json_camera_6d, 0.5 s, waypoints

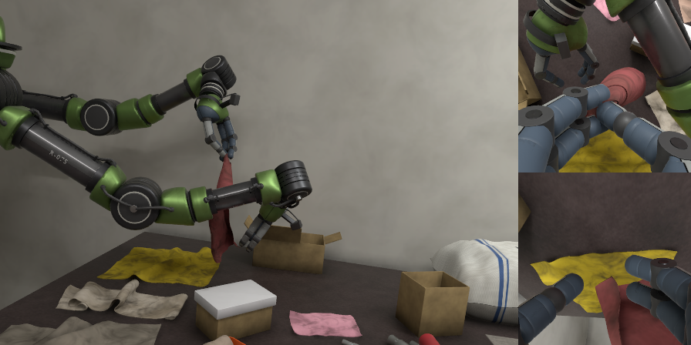R -24 175 1112, -53 78 34, -24 25 -94, 32, tips 0 -25 145, 12 24 147, -12 24 146. L -85 -46 1057, 29 95 -14, -59 6 -81, 0, tips 0 1 144, 12 -5 148, -12 -1 146. Camera 444, 8 -99 -14
{"right": {"position": [-0.024, 0.175, 1.112], "rotation": [0.815, 0.577, -0.057, -0.243, 0.251, -0.937], "gripper": 0.032, "thumb": [0.000, -0.025, 0.145], "index": [0.012, 0.024, 0.147], "middle": [-0.012, 0.024, 0.146]}, "left": {"position": [-0.085, -0.046, 1.057], "rotation": [0.756, -0.310, -0.577, -0.589, 0.062, -0.806], "gripper": 0.000, "thumb": [0.000, 0.001, 0.144], "index": [0.012, -0.005, 0.148], "middle": [-0.012, -0.001, 0.146]}}

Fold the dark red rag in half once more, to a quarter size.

{"right": {"position": [-0.064, 0.175, 1.123], "rotation": [0.808, 0.588, -0.039, -0.247, 0.277, -0.929], "gripper": 0.032, "thumb": [0.000, -0.026, 0.146], "index": [0.012, 0.024, 0.147], "middle": [-0.012, 0.024, 0.146]}, "left": {"position": [-0.084, -0.046, 1.057], "rotation": [0.755, -0.311, -0.577, -0.589, 0.063, -0.805], "gripper": 0.000, "thumb": [0.000, -0.019, 0.132], "index": [0.012, 0.016, 0.136], "middle": [-0.012, 0.017, 0.136]}}
